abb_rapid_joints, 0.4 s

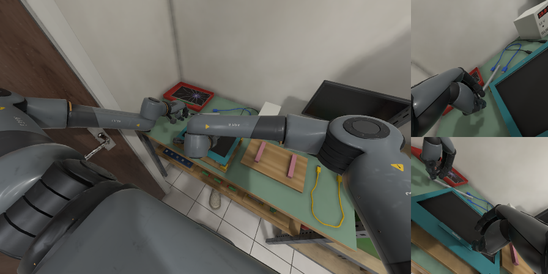R joints 90 7 -89 86 -139 84 -74, 459 188 88, 18 0 -98, 98 0 18, 21, tips 17 28 124, 25 66 125, 6 65 125, -13 40 67. L joints 12 98 -49 114 -1 -17 96, 546 386 99, 26 -2 -97, -96 7 -26, 5, tips 17 -36 124, 24 -57 124, 6 -58 124, -13 -40 67. Torso joints 707. Base. Camera 118 35 606, 56 28 -78, 46 -89 0
T_ROB_R: MoveAbsJ [90.4,7.2,-89.0,86.4,-138.8,84.0,-73.5], vmax, fine, tool0;
T_ROB_R: g_MoveTo 21.4;
T_ROB_R: Set_thumb [16.5,27.7,123.7];
T_ROB_R: Set_index [25.2,66.0,124.5];
T_ROB_R: Set_middle [5.6,65.1,124.6];
T_ROB_R: Set_ring [-13.1,40.3,66.8];
T_ROB_L: MoveAbsJ [11.9,98.2,-49.3,113.9,-0.6,-17.1,95.7], vmax, fine, tool0;
T_ROB_L: g_MoveTo 5.0;
T_ROB_L: Set_thumb [16.6,-36.1,123.6];
T_ROB_L: Set_index [24.4,-57.5,124.4];
T_ROB_L: Set_middle [5.6,-57.6,124.2];
T_ROB_L: Set_ring [-13.1,-40.1,66.6];
Set_torso [707.3];
Set_base [0.0,0.0,0.0];

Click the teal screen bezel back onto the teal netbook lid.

T_ROB_R: MoveAbsJ [90.8,22.7,-92.8,99.6,-143.2,75.4,-76.0], vmax, fine, tool0;
T_ROB_R: g_MoveTo 10.0;
T_ROB_R: Set_thumb [16.6,33.9,123.7];
T_ROB_R: Set_index [24.9,58.8,124.6];
T_ROB_R: Set_middle [5.6,59.2,124.7];
T_ROB_R: Set_ring [-13.1,40.3,66.7];
T_ROB_L: MoveAbsJ [10.1,97.9,-48.2,115.1,-2.8,-18.0,97.3], vmax, fine, tool0;
T_ROB_L: g_MoveTo 5.2;
T_ROB_L: Set_thumb [16.7,-35.8,123.7];
T_ROB_L: Set_index [24.3,-57.4,124.6];
T_ROB_L: Set_middle [5.6,-57.8,124.3];
T_ROB_L: Set_ring [-13.1,-40.1,66.8];
